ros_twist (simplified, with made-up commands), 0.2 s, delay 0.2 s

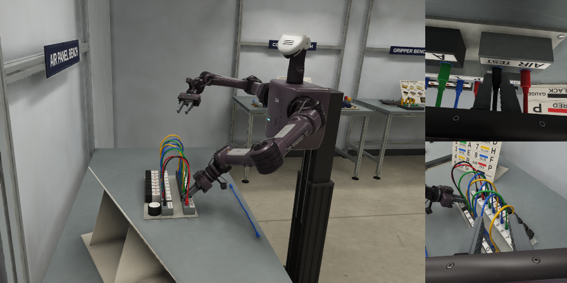R 496 -309 346, 44 76 -47, 87 -50 0, 33. L 517 77 63, 73 0 -69, 0 100 0, 11. Base. Camera 705 1451 742, -20 -93 -30, -98 19 5

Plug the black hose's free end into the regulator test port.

right_twist: {linear: {x: 0.000, y: 0.000, z: 0.000}, angular: {x: 0.00, y: 0.00, z: 0.00}}
right_gripper: {position: 0.033}
left_twist: {linear: {x: 0.001, y: 0.000, z: 0.015}, angular: {x: 0.00, y: 0.00, z: 0.00}}
left_gripper: {position: 0.000}
cmd_vel: {linear: {x: 0.000, y: 0.000}, angular: {z: 0.00}}
